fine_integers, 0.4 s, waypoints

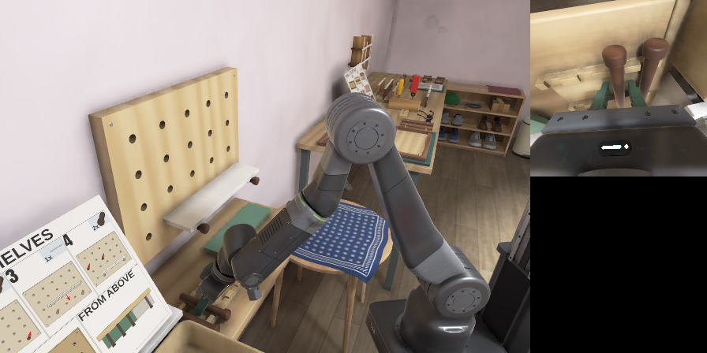R 603 -123 25, 43 -10 -90, 53 83 16, 34. Base. Camera 544 546 743, -12 -87 -47, -99 12 2
60306,-12337,2549,7969,25659,403,3438,0,0,0

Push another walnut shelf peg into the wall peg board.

60285,-12323,2862,7971,25644,405,0,-3,3,0
